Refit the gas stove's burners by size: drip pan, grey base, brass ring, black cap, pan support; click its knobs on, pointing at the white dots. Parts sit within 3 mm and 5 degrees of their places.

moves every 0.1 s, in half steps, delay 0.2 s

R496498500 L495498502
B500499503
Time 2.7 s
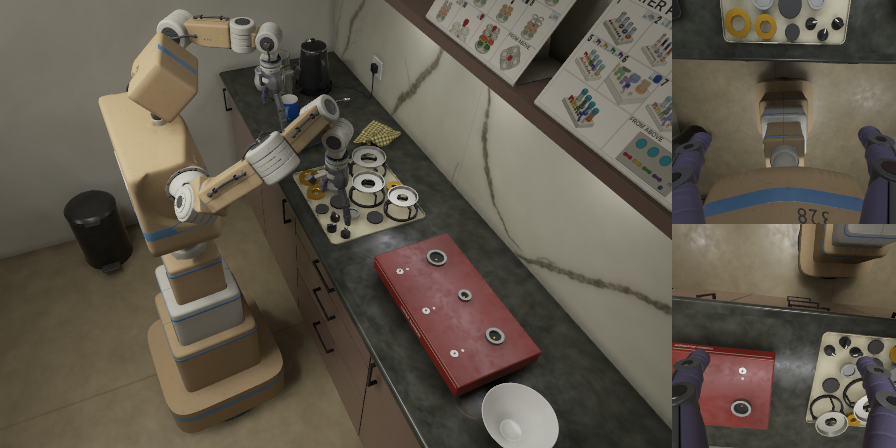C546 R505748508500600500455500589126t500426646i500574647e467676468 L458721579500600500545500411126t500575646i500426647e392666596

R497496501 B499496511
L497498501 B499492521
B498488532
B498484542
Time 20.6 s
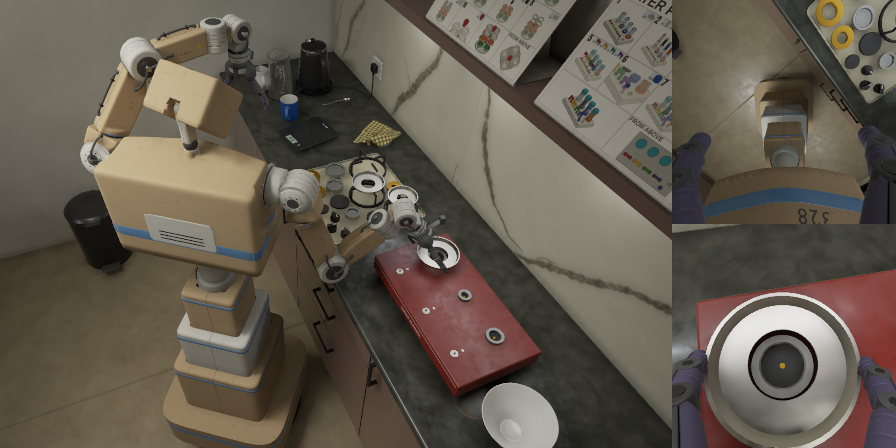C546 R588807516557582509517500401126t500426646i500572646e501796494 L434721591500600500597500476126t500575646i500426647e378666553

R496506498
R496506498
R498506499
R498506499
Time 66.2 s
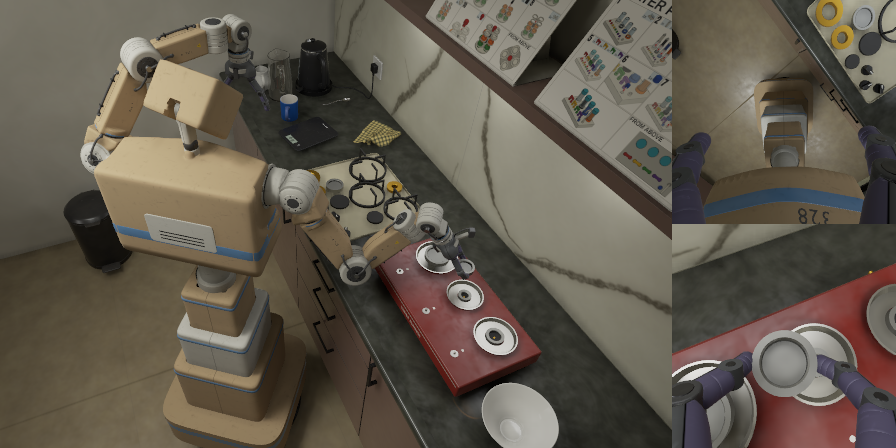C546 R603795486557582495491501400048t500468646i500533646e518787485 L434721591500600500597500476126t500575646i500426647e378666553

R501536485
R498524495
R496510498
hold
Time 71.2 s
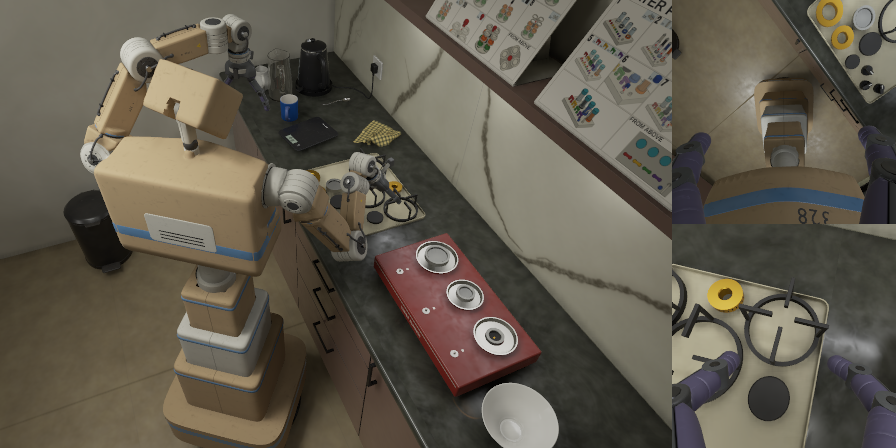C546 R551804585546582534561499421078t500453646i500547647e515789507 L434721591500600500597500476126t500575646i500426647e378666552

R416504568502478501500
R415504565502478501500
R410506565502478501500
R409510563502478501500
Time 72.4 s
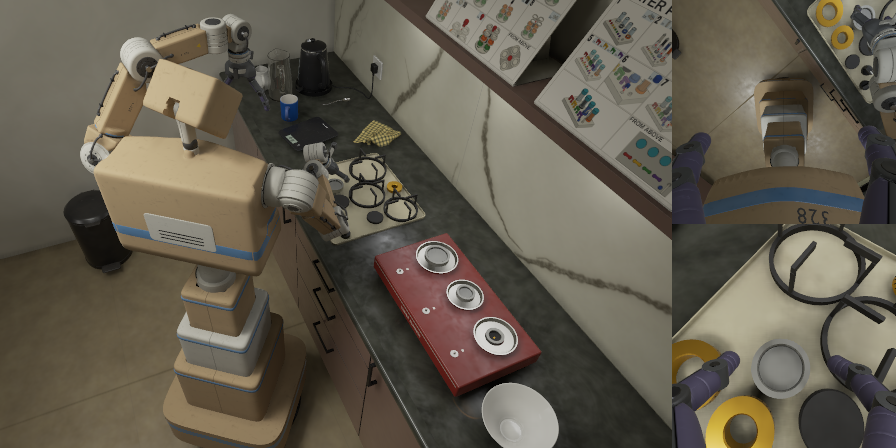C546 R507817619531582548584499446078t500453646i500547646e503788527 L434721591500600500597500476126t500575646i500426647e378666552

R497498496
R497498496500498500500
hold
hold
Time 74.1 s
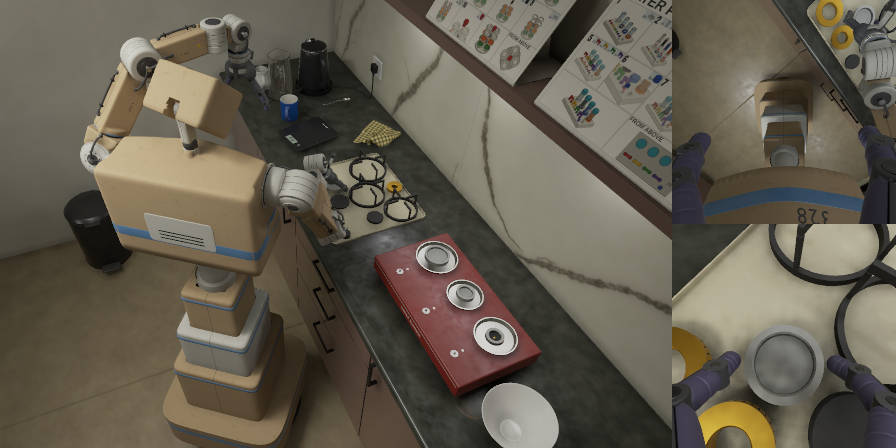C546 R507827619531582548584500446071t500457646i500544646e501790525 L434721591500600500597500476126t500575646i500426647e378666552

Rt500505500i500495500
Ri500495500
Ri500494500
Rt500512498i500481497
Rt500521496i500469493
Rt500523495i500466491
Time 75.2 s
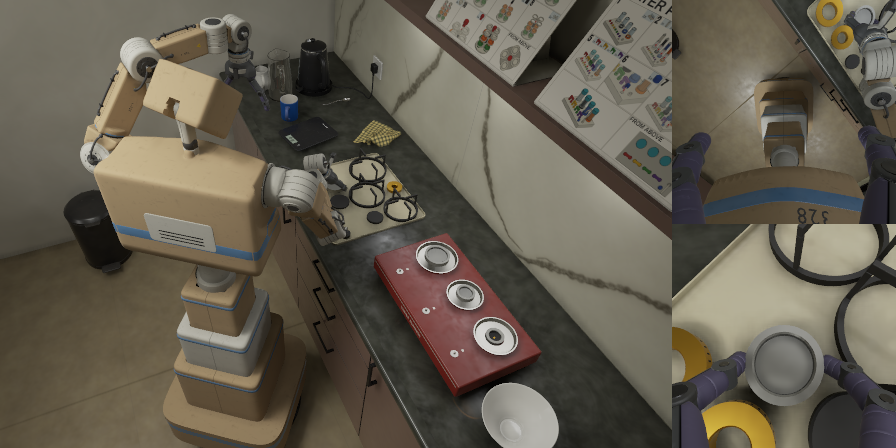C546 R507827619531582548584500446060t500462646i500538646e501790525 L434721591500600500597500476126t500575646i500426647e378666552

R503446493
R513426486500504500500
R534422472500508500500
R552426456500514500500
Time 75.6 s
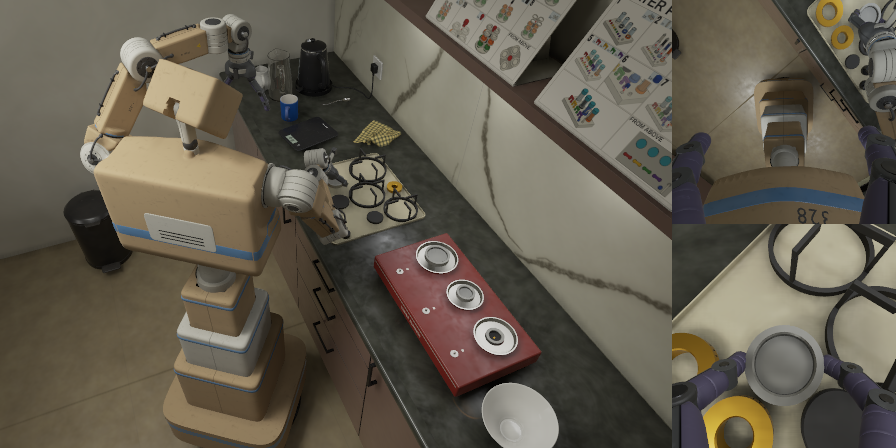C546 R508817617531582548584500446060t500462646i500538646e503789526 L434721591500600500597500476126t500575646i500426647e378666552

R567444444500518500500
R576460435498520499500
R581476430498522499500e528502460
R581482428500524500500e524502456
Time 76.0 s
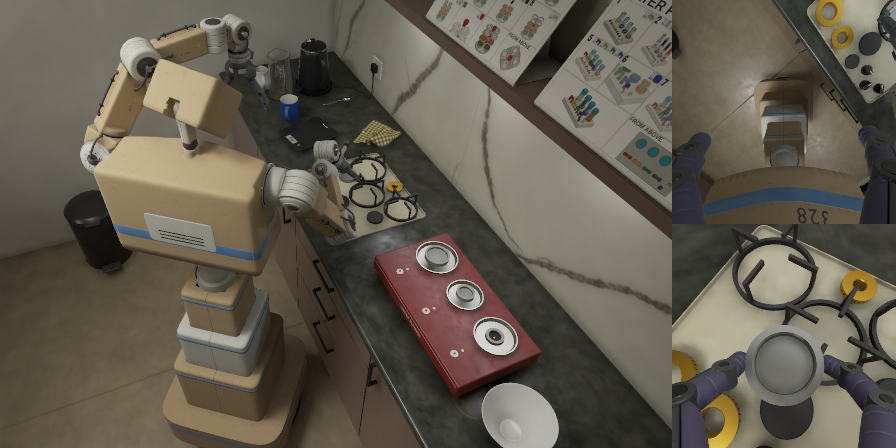C546 R523805606536582544577501436060t500462646i500538646e511787521 L434721591500600500597500476126t500575646i500426647e378666552

R580486428498526499500e526500455
R580488428499526497500e525496457
R581490426499526497500e524496456
R576488426498524499500e520494459
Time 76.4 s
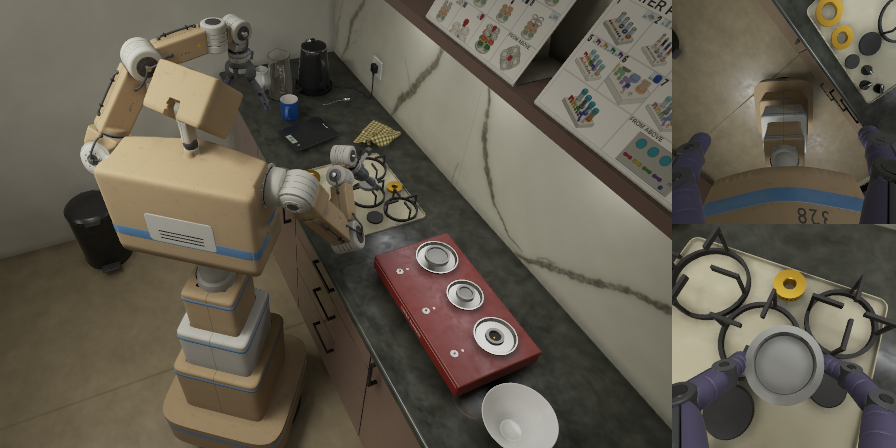C546 R541802591543582537565501424060t500462646i500538646e516788511 L434721591500600500597500476126t500575646i500426647e378666552

R576486421498526499500e519494460
R573486422500526500500e517494461
R572488420500526500500e516494463
R571488419499526497500e513494464
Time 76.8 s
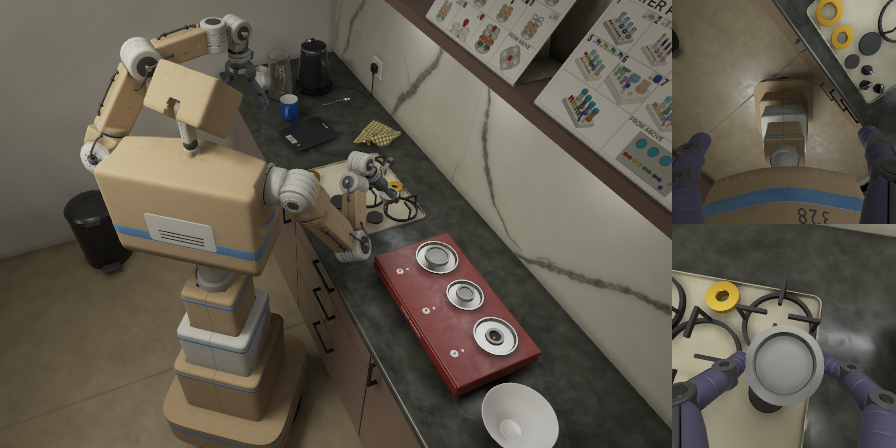C546 R558800574549582529550501413060t500462646i500538646e519787501 L434721591500600500597500476126t500575646i500426647e378666552

R567488417499526497500e510494465
R565488416498526499500
R563486411498526499500
R559488411498524499500
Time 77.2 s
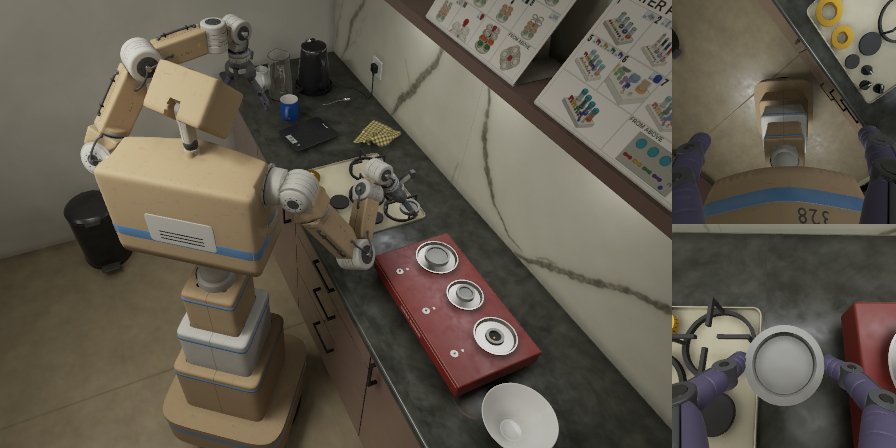C546 R573799556554582519532501405060t500462646i500538646e521786494 L434721591500600500597500476126t500575646i500426647e378666552

R557488410498524499500
R556488407499526497500
R553486405499526497500
R549488404498524499500
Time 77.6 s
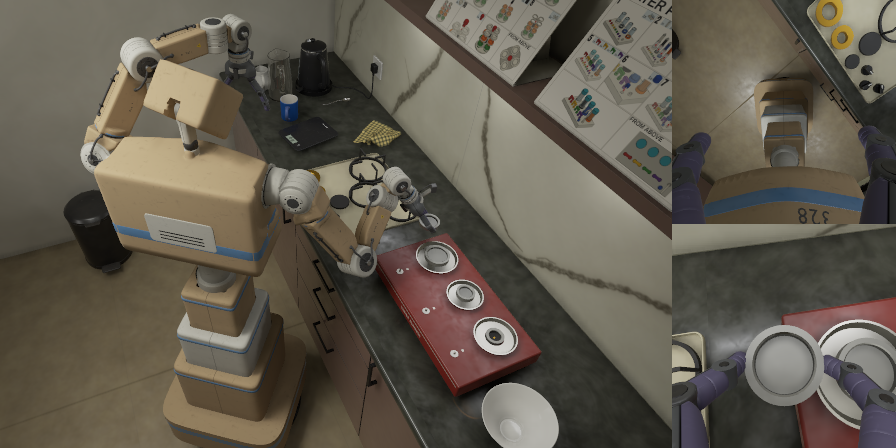C546 R586796536556582509515501401060t500462646i500538646e521786488 L434721591500600500597500476126t500575646i500426647e378666552

R548488401498524499500
R544488401498524499500
R541488402498522499500
R541486398498522499500
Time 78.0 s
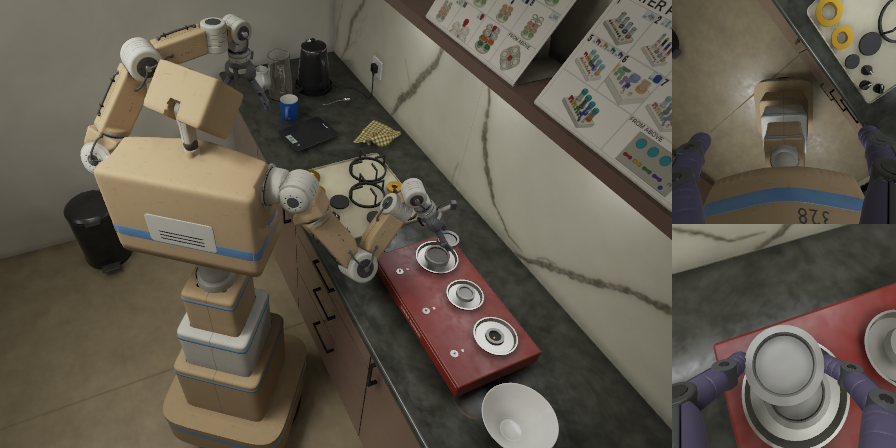C546 R597794516557582499498501400060t500462646i500538646e521784484 L434721591500600500597500476126t500575646i500426647e378666553

R536486398498522499500
R535488397498520499500
R532488393498520499500
R530488397498520499500
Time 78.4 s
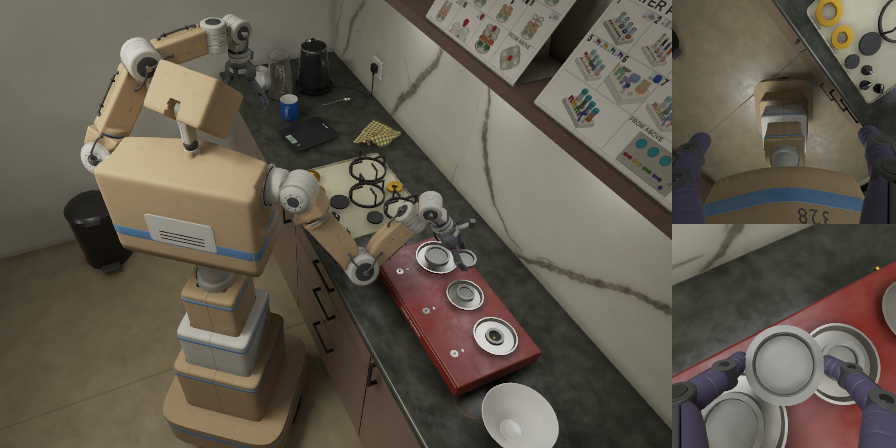C546 R606792493556582491483501402060t500462646i500538646e523783481 L434721591500600500597500476126t500575646i500426647e378666553

R528488396498520499500
R527488393498520499500
R527492395498518499500
R526502397498516499500
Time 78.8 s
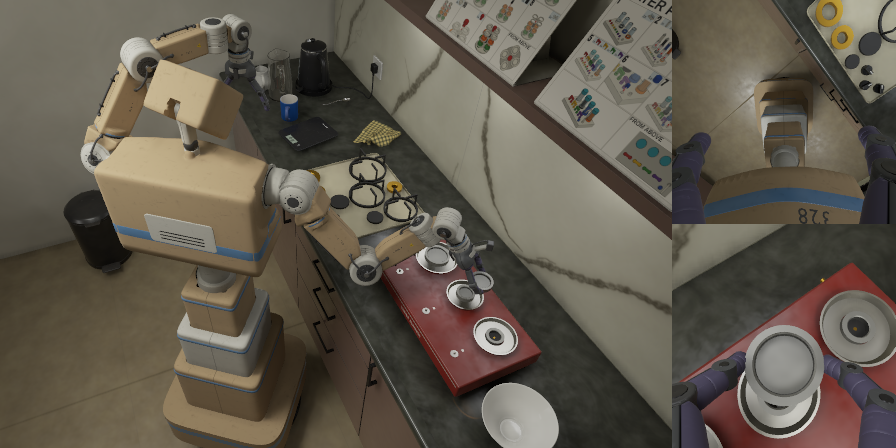C546 R613790470554582483469501405060t500462646i500538646e527779479 L434721591500600500597500476126t500575646i500426647e378666553

R523518402498516499500
R520532412498514499500
R514546435498510499500
R506550461
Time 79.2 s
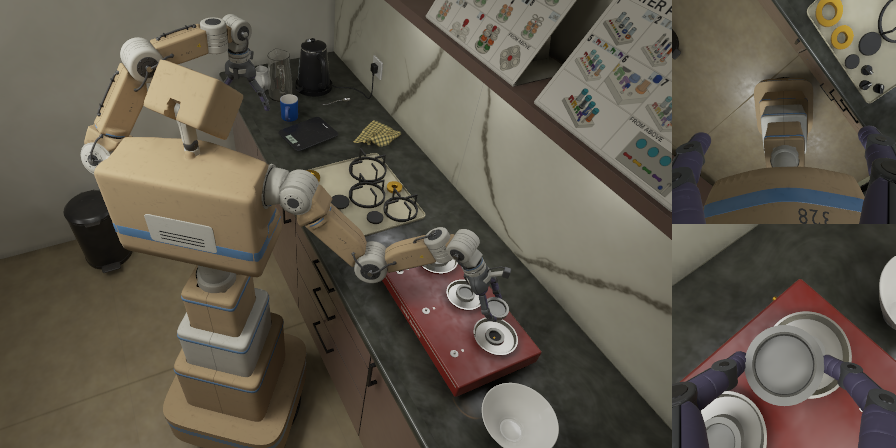C546 R619794449552583477458501409060t500462646i500538646e531775479 L434721591500600500597500476126t500575646i500426647e378666553

R500540482
R498524495498502499500
R496510498
hold
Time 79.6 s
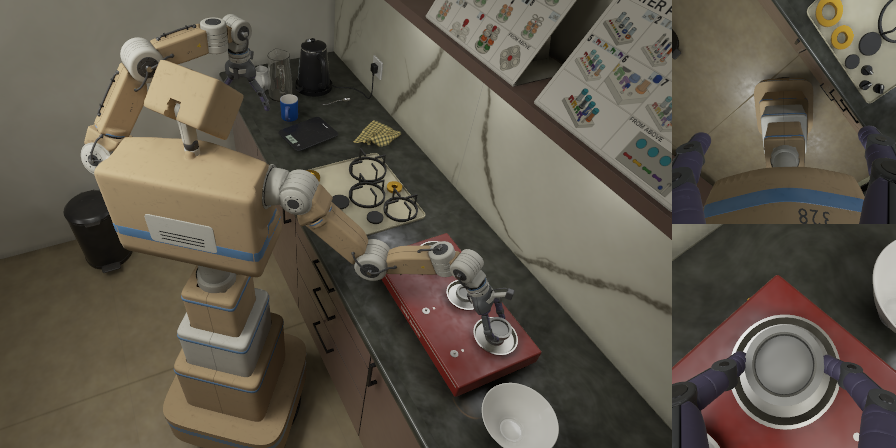C546 R620803444551582475456500410060t500462646i500538646e531776481 L434721591500600500597500476126t500575646i500426647e378666553

hold
hold
R496498500
R496502500
R496504498
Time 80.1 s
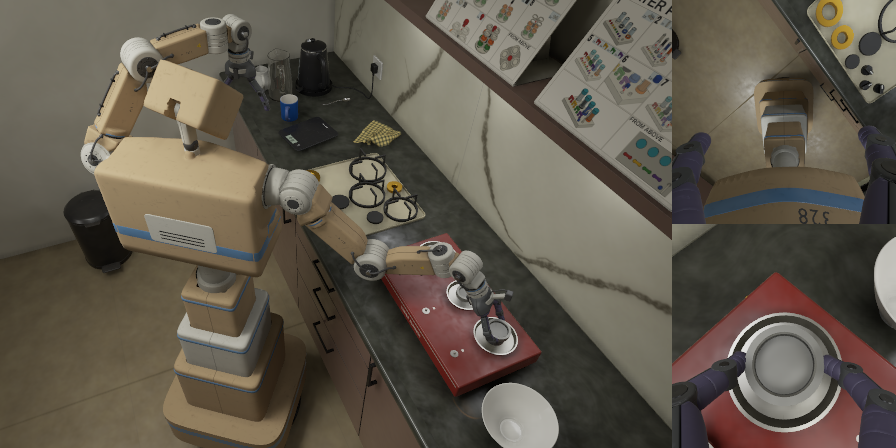C546 R620804444551582475456500410060t500462646i500538646e530776482 L434721591500600500597500476126t500575646i500426647e378666553

R496506498
R496506500
R496504500
R496504498
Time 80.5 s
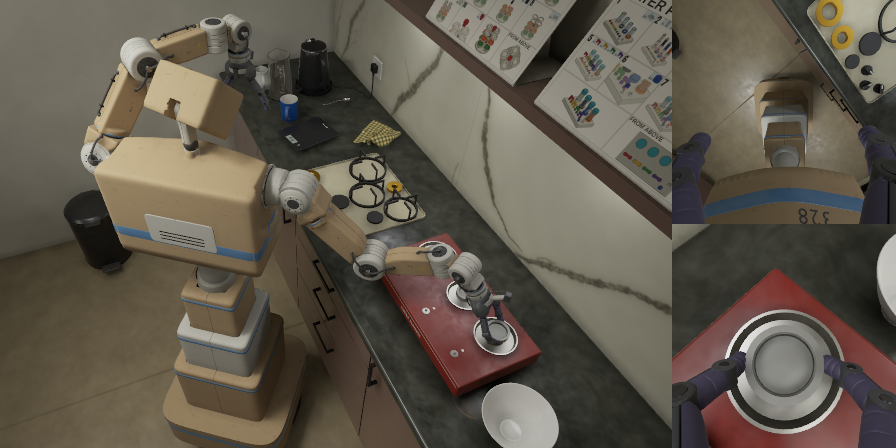C546 R619806444551582475456500410060t500462646i500538646e530777482 L434721591500600500597500476126t500575646i500426647e378666553

R496506498
R498506499
R498504499
R496502498t500512498i500482497
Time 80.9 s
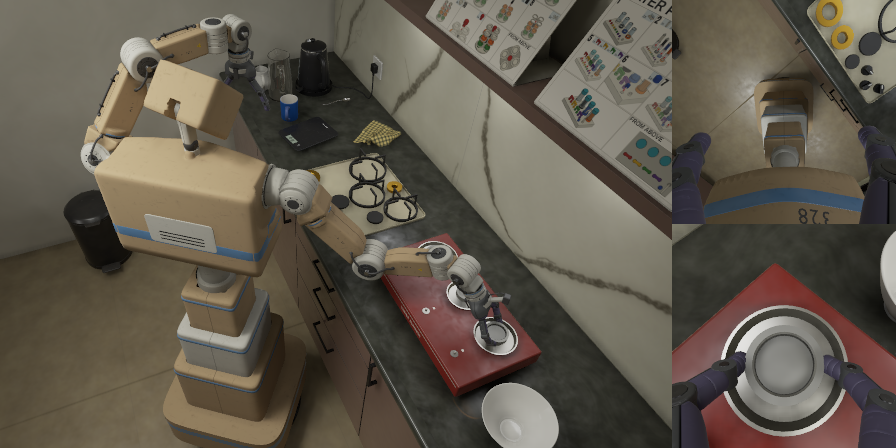C546 R619808444551582475456500410060t500462646i500538646e530777483 L434721591500600500597500476126t500575646i500426647e378666553

Rt500501500i500499500
Rt500498500i500502500
Rt500496500i500504500
Rt500493500i500506500
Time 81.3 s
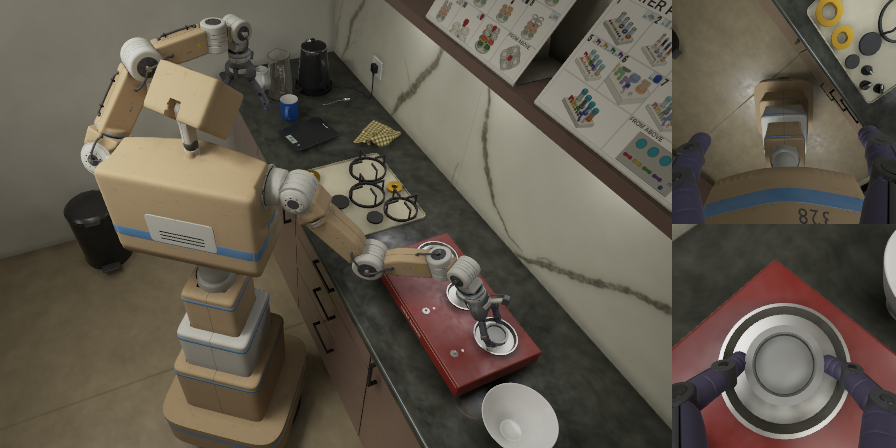C546 R619809444551582475456500410065t500460646i500541647e530778483 L434721591500600500597500476126t500575646i500426647e378666553

Rt500493500i500507500
Rt500496500i500504500
Ri500501500
hold
hold
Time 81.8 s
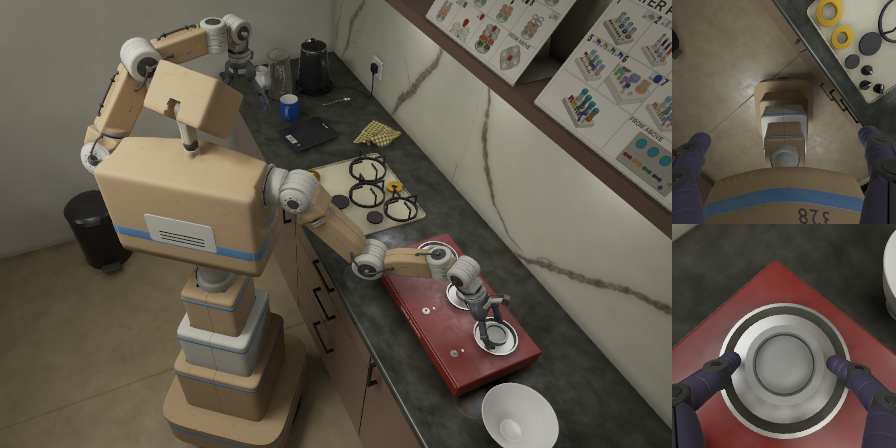C546 R619809444551582475456500410077t500453646i500546647e530778483 L434721591500600500597500476126t500575646i500426647e378666553

R497484501
R496468505t500494500i500506500
R491450518499496497500t500491500i500509500
R486438538499494497500i500508500
R479446566500490500500
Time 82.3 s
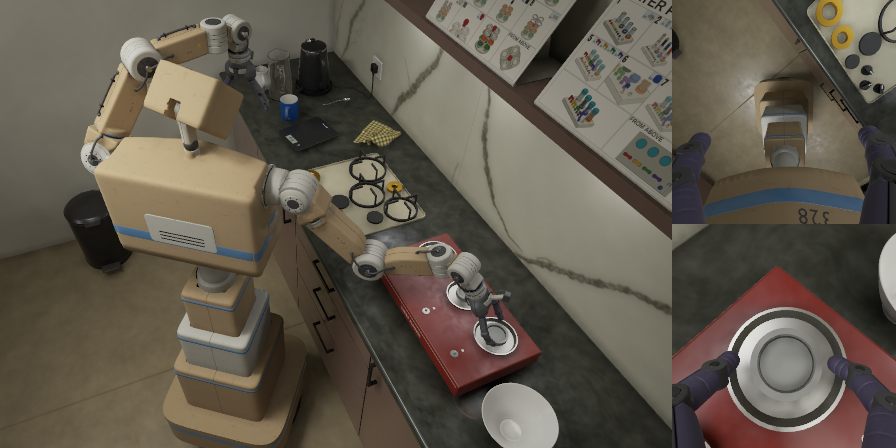C546 R619803446552582475457500410085t500449646i500550647e529777482 L434721591500600500597500476126t500575646i500426647e378666553

R474462590500486500500
R471480601501484498500
R469492605501482498500
R467500604501482498500
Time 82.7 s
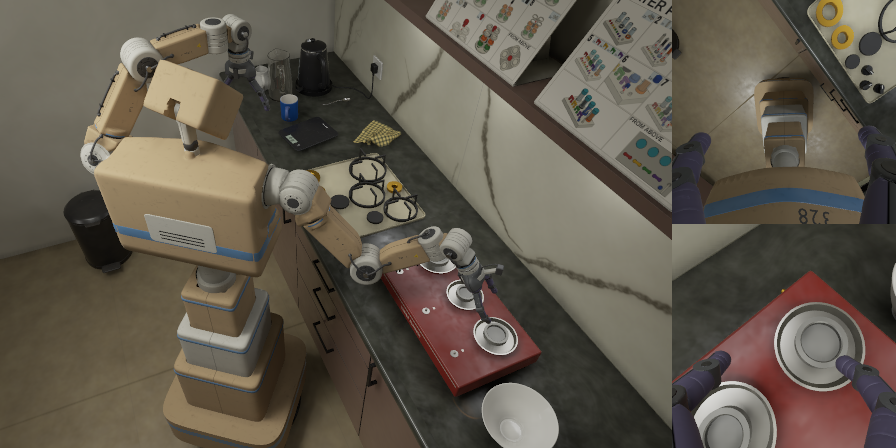C546 R614795464555581479465500406093t500444646i500554647e525781480 L434721591500600500597500476126t500575646i500426647e378666553

R465504603501480498500
R465506605501478498500
R463506604501480498500e482516514
R461506603500478500500
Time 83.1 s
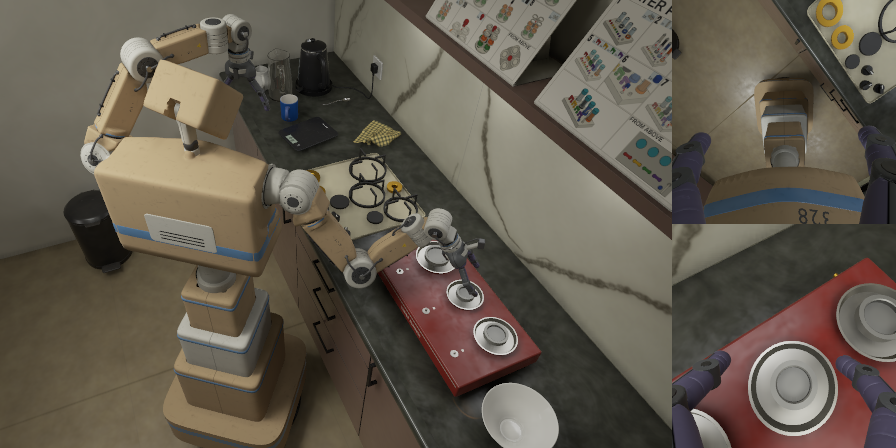C546 R608796487559579487479499402094t500444646i500555647e520784480 L434721591500600500597500476126t500575646i500426647e378666553

R460504601501478498500
R457504602503478499500
R456504601503476499500
R453504602501474498500
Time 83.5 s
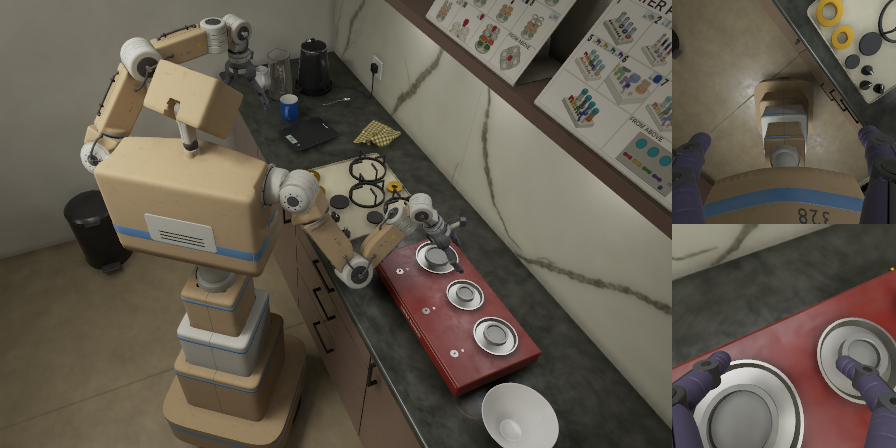C546 R599798510561579496495499400094t500444646i500555647e518786481 L434721591500600500597500476126t500575646i500426647e378666553

R451504601502476496500
R447504599504476497500
R446504594503474499500
R440504596503474499500
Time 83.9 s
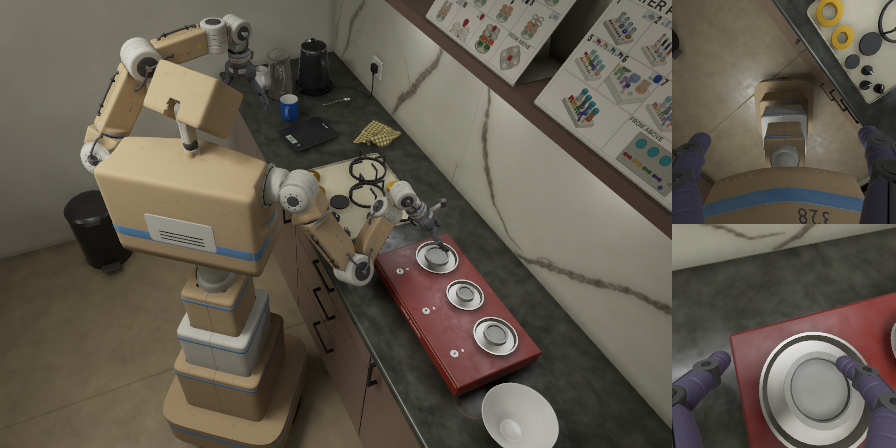C546 R589800532563578507512499401094t500444646i500555647e518786482 L434721591500600500597500476126t500575646i500426647e378666553

R438504595503474499500
R436502591503474499500
R432502589502472496500
R429502588502472496500
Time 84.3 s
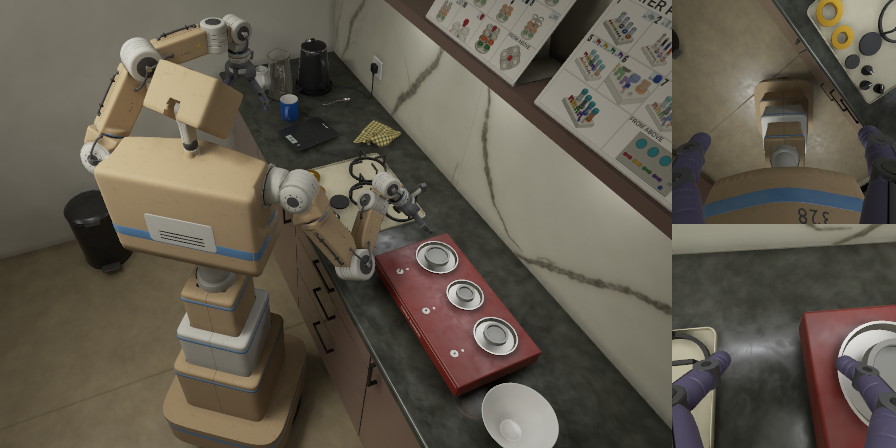C546 R577802552561577519530499405094t500444646i500555647e520786486 L434721591500600500597500476126t500575646i500426647e378666552

R427504587503474499500
R424504583503474499500
R420504581503472499500
R420502577503472499500
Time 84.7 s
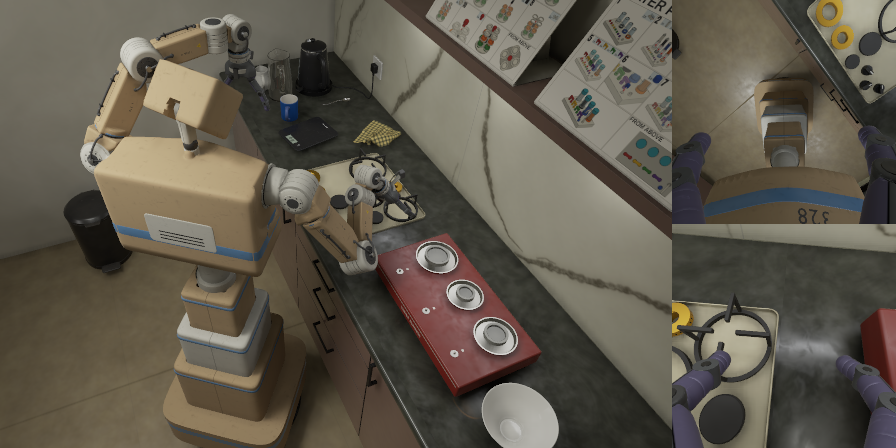C546 R561803571558576531548499412094t500444646i500555647e523785493 L434721591500600500597500476126t500575646i500426647e378666552

R416504577504472500500
R413504573504474500500
R411504573503474499500
R410502572503472499500
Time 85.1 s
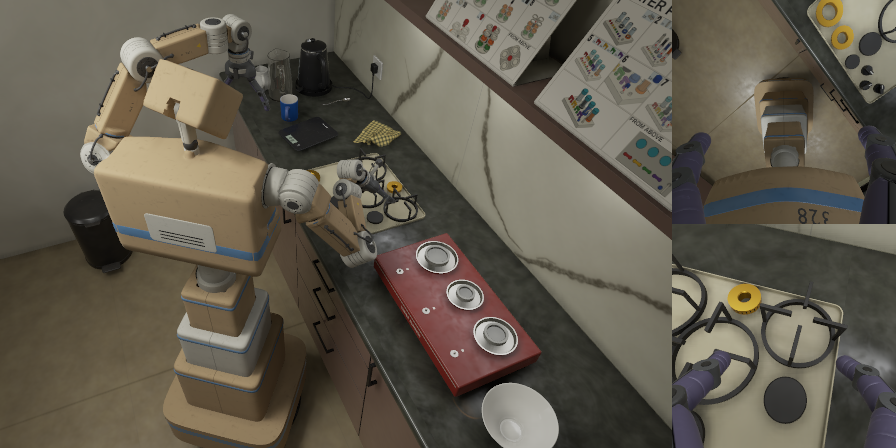C546 R544805588551575542564500423094t500444646i500555647e522785501 L434721591500600500597500476126t500575646i500426647e378666552

R409502569503474499500
R406504565503474499500
R407504564504474500500
R405504563504476500500
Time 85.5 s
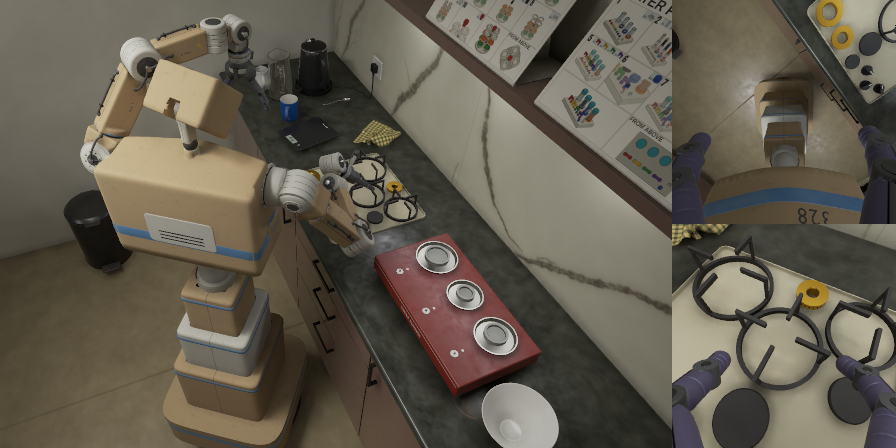C546 R525807603544574552577499437094t500444646i500555647e520785512 L434721591500600500597500476126t500575646i500426647e378666552

R404504560503476499500
R404506560503476499500
R406508557504478500500
R408512553502480501500
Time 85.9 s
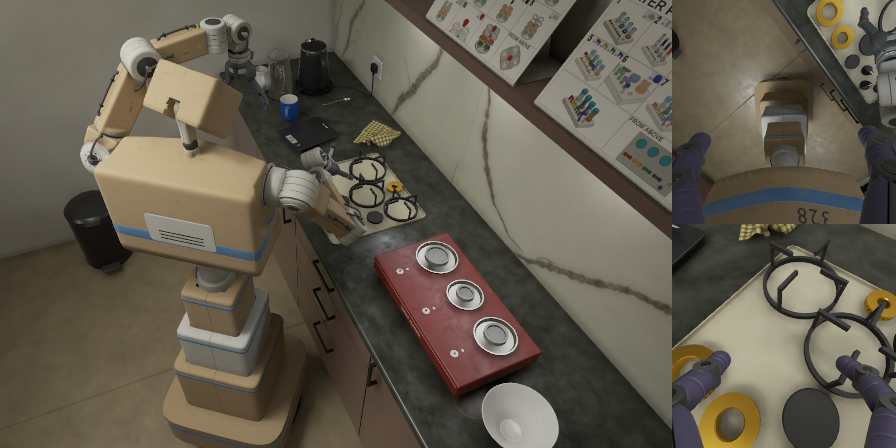C546 R505809617534572560587499451094t500444646i500555647e514784524 L434721591500600500597500476126t500575646i500426647e378666552

R414518549502482501500
R429526541503484499500
R448532528503488499500
R469530514e482502509
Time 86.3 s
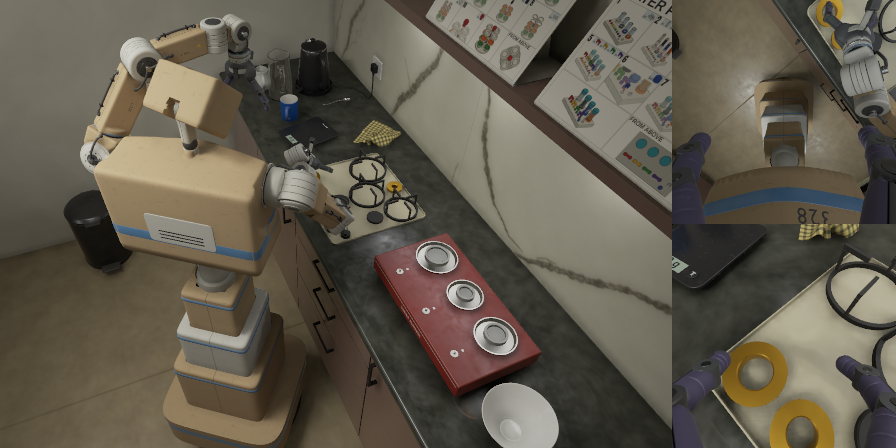C546 R487813628527571565593499463094t500444646i500555647e505784533 L434721591500600500597500476126t500575646i500426647e378666552

R487520505e495500502
R496510500
hold
hold
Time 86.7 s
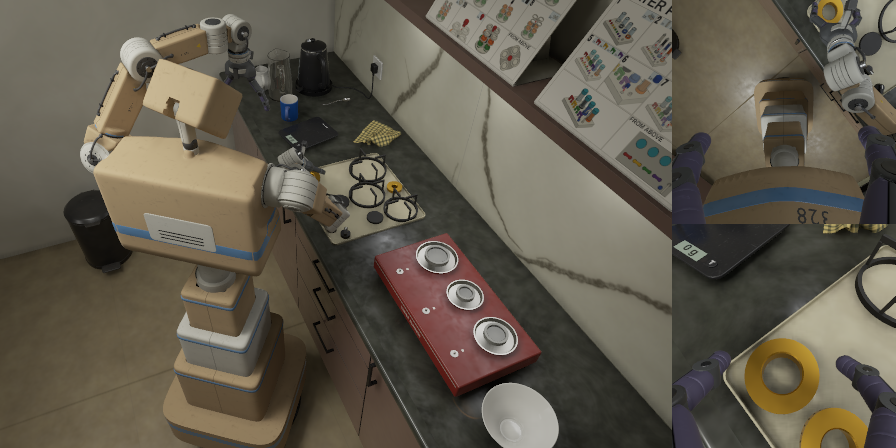C546 R483818631525571566594499465094t500444646i500555647e503784534 L434721591500600500597500476126t500575646i500426647e378666552

hold
R499506497
R497518496500498500500
R497532496
R497540496
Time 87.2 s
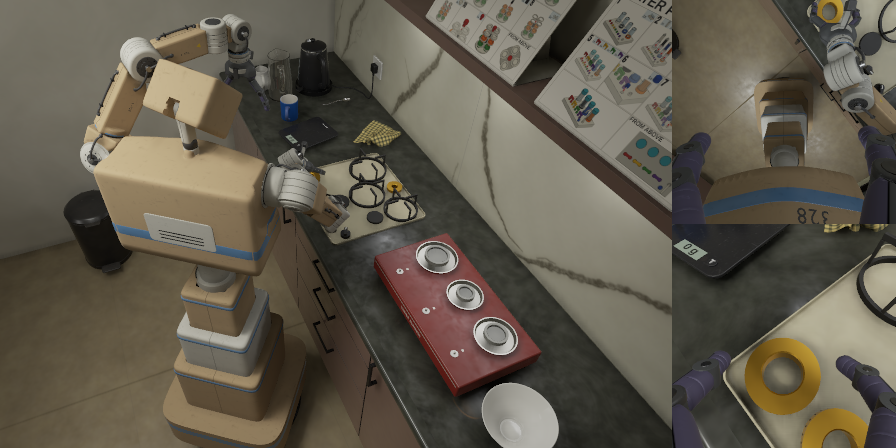C546 R483820631525571566594500465094t500444646i500555647e503785534 L434721591500600500597500476126t500575646i500426647e378666552

R499534497502500501500
R498520499
R496506498
hold
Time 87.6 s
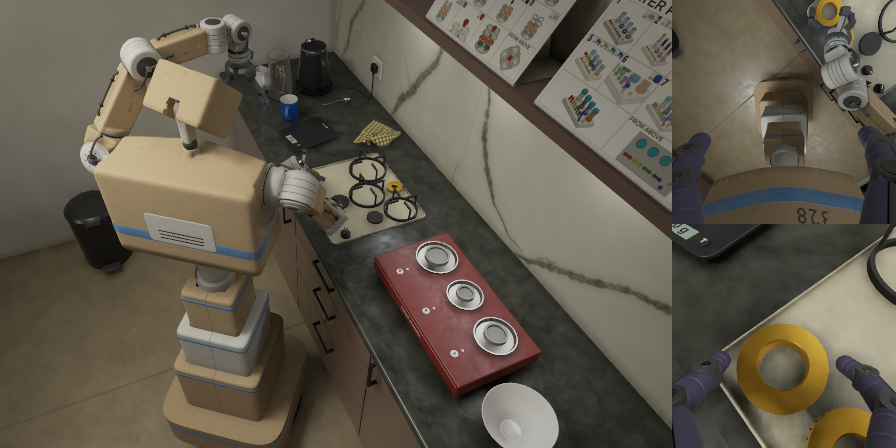C546 R483828630524571567594500466094t500444646i500555647e501786532 L434721591500600500597500476126t500575646i500426647e378666552

hold
Rt500509500i500495500
hold
R498498499t500507500
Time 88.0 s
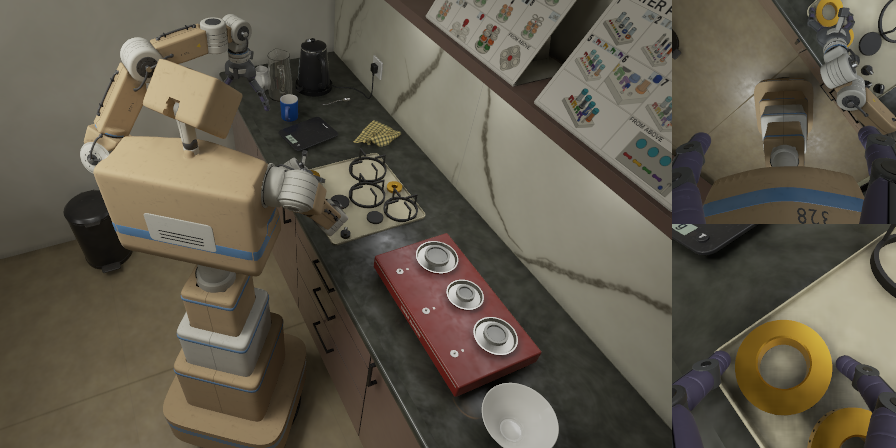C546 R482829630524571567594500466092t500446646i500554647e501786532 L434721591500600500597500476126t500575646i500426647e378666552

Rt500501500i500495500
Rt500495500i500495500
Ri500495500
Ri500495500
Rt500506500i500493500
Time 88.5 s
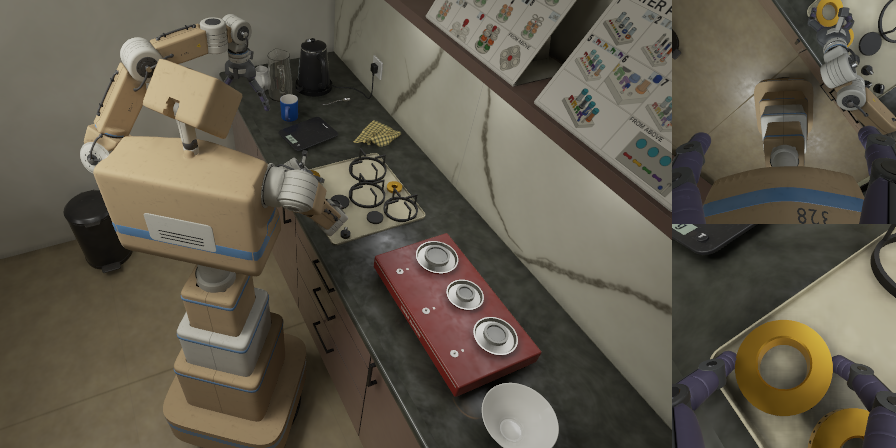C546 R483829631524571567594500466083t500448646i500547647e501786532 L434721591500600500597500476126t500575646i500426647e378666552

Rt500516500i500480498
Rt500525498i500469494
Rt500524497i500467493
Rt500526497i500465492
Ri500464492
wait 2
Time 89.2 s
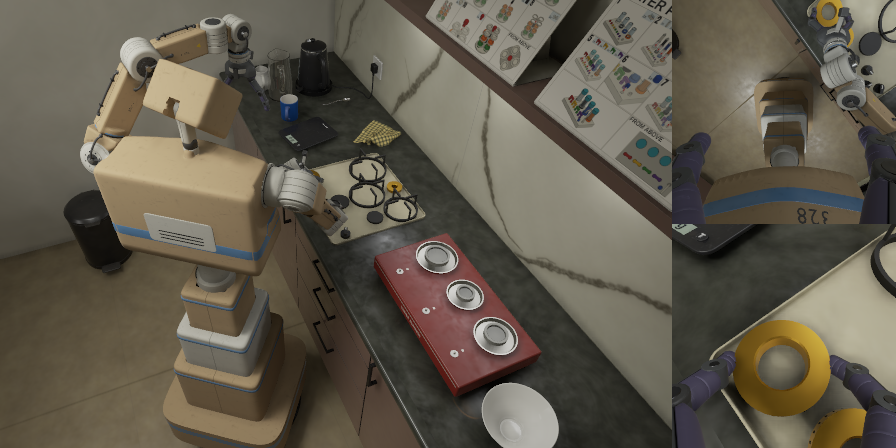C546 R483829631524571567594500466075t500452646i500544646e501786532 L434721591500600500597500476126t500575646i500426647e378666552

R499484497
R502470496500502500500
R513448491500504500500
R527432482500506500500
R551432469500510500500
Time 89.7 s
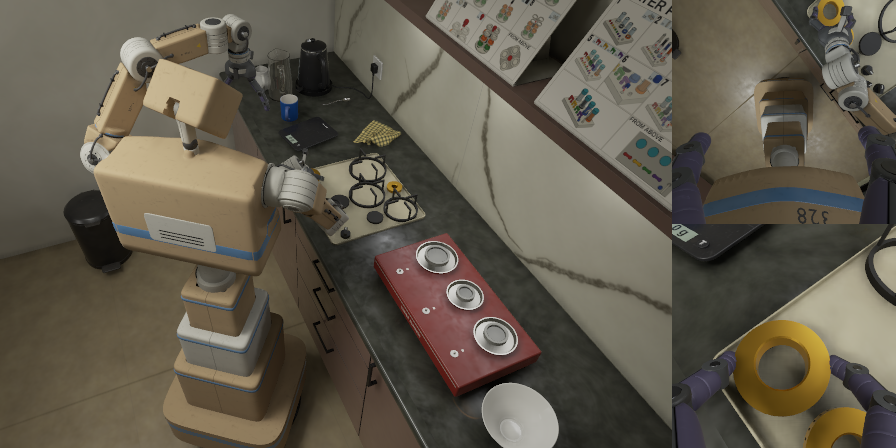C546 R484823630524571566594501465075t500452646i500544646e503786532 L434721592500600500597500476126t500575646i500426647e378666552

R569444458500516500500
R584456452501520498500
R586470451501520498500
R591478446498522499500
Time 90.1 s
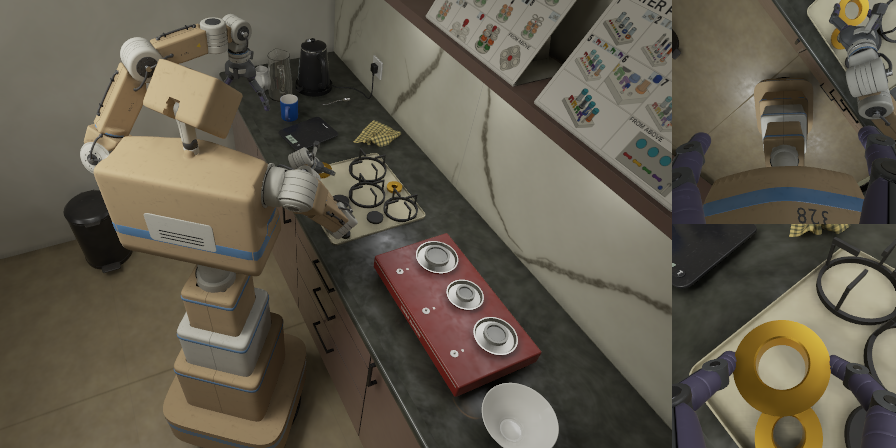C546 R498812622531571564589501455075t500452646i500544646e511785526 L434721591500600500597500476126t500575646i500426647e378666552

R587482444498522499500
R586484442501524498500
R584486441501524498500
R582484440501524498500
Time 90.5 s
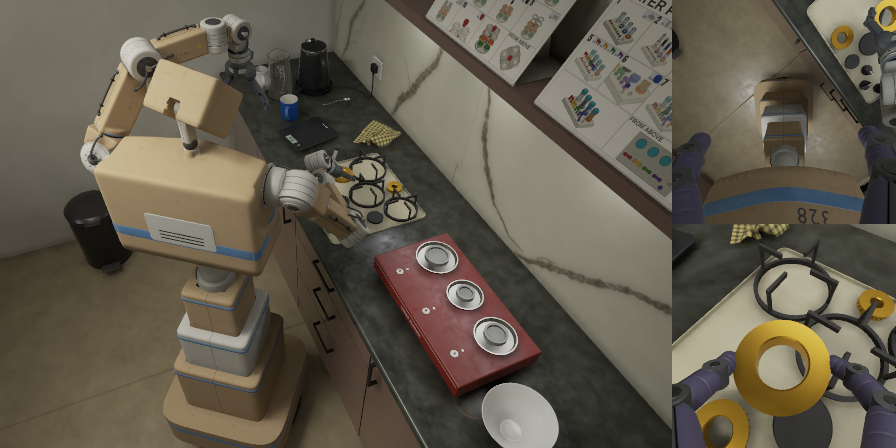C546 R518808610541571557581501441075t500452646i500544646e520784516 L434721591500600500597500476126t500575646i500426647e378666552

R582484436498524499500e520498450
R580484432498524499500e515498447
R574486429501524498500e518494449
R573486427501526498500
